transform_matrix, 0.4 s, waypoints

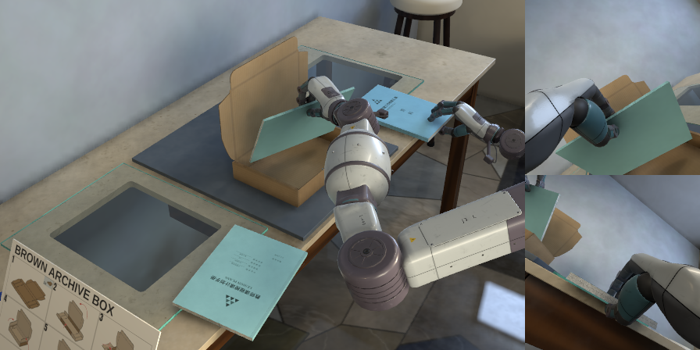R 689 -385 18, 90 1 -43, 43 0 90, 15, tips 20 36 152, 28 70 154, 5 73 155. L 851 96 248, 66 -24 -72, -67 25 -70, 1, tips 20 -43 152, 28 -64 154, 6 -64 154. Base. Camera -13 1313 1102, 53 -61 -59, -78 -63 -4
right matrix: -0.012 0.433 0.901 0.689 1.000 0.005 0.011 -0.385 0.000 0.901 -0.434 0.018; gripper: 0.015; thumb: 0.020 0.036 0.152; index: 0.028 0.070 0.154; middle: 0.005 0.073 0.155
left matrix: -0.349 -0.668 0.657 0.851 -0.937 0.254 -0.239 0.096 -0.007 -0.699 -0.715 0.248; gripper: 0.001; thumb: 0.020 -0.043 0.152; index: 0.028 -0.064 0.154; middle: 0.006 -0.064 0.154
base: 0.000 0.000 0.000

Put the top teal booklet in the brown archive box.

right matrix: -0.012 0.461 0.887 0.689 1.000 -0.001 0.014 -0.386 0.007 0.887 -0.461 0.015; gripper: 0.001; thumb: 0.022 0.059 0.145; index: 0.029 0.050 0.146; middle: 0.007 0.058 0.148
left matrix: -0.213 -0.693 0.689 0.873 -0.977 0.157 -0.145 0.084 -0.008 -0.704 -0.710 0.208; gripper: 0.000; thumb: 0.025 -0.068 0.143; index: 0.029 -0.043 0.144; middle: 0.007 -0.054 0.148
